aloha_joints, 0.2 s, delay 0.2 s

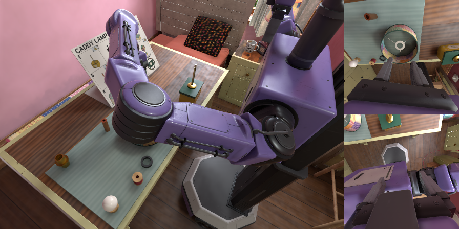R joints 140 51 115 131 108 136 -131, 147 -145 1166, 0 0 -100, 0 -100 0, 94. L joints 115 33 73 88 -19 -123 -105, 492 148 983, -22 7 -97, -33 -94 1, 48. Torso joints 671. Base. Camera 175 546 1436, 26 -58 -77, -89 -46 5
[2.005, 0.570, 1.272, 1.530, -0.329, -2.143, -1.829, 0.51, 2.446, 0.888, 1.999, 2.288, 1.893, 2.374, -2.288, 1.00, 0.671, 0.000, 0.000, 0.000]

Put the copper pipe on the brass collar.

[1.740, 0.718, 1.453, 1.389, -0.779, -2.004, -2.541, 0.47, 2.446, 0.888, 1.999, 2.287, 1.892, 2.375, -2.289, 1.00, 0.671, 0.000, 0.000, 0.000]
